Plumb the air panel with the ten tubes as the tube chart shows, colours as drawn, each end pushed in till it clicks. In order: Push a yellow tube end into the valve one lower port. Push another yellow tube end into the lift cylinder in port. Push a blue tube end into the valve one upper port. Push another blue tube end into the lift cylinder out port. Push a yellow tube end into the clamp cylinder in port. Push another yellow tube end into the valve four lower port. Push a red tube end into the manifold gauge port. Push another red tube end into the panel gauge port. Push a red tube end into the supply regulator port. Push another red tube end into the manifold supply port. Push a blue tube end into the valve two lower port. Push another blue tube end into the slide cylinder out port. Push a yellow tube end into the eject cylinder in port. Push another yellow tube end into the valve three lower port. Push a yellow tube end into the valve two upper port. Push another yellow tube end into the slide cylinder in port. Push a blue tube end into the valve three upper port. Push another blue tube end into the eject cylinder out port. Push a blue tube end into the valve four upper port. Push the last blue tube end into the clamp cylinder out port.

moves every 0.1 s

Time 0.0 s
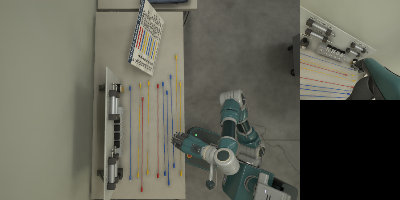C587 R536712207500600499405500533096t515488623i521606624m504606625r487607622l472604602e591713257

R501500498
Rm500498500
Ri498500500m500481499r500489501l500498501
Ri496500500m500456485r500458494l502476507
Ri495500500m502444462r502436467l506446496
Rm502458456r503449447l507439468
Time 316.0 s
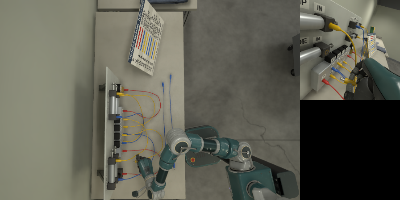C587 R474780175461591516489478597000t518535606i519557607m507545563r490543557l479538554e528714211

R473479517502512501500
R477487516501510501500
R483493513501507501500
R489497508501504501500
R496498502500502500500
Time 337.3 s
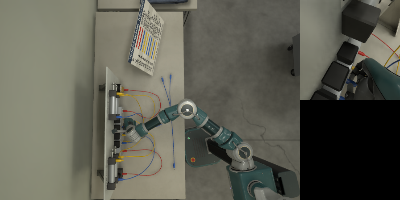C587 R452805221467586461499541591000t516536605i518557608m507545563r490543556l479538554e542737249

R501499498
R503499498
R505499498500500500500
R505498498
hold
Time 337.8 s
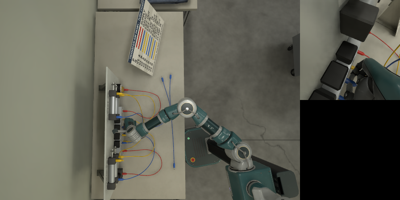C587 R453805220466586461499541591000t518536606i518556608m507545563r490543556l479538554e543737250

hold
Rt502511494i503489493l500500501
Rt499500500i500499500l500500501
R501498499t499499500i498500500l501500500
Rt498498500i494500498l501500500
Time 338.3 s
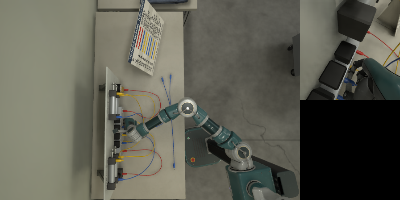C587 R453805221466586461499541591002t518535606i520558610m507545563r490543556l479538555e543737251

Rt499498500i498501499
R503499499t500497500i499502499
R505495501t499492502i498508499m500499504r500498504l500500501
R509490503t500494501i499509498m500498507r500499503l500500503e504495505
R515486503501502500500t500497500i499506499m500499509r500498507e509492509
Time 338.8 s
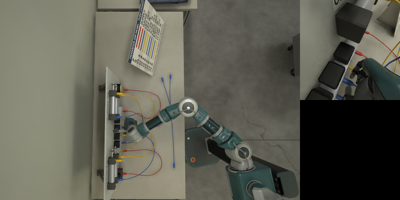C587 R455803221466586461499541591012t517527607i517565608m507543566r490542559l479538556e545736252

R522485501502504500500i500501500e510491510
R532486494503509500500m499501504r500500504l501501501e510494510
R541488489504514500500m499501503r500500502l500501501
R546491492505516500500r500500502
R547495500505517499500m500500501l500500501
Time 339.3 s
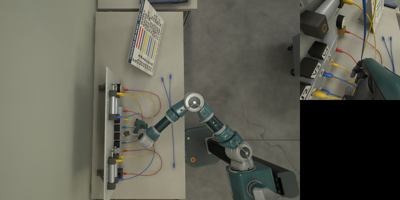C587 R472797220460588473516536592013t518527606i517567608m506544574r490541564l478539558e551732258

R545500513505517499500r500500502
R541505526506515498500l501500501
R536510535506514497500
R531512538506512497500
R527513540506511497500
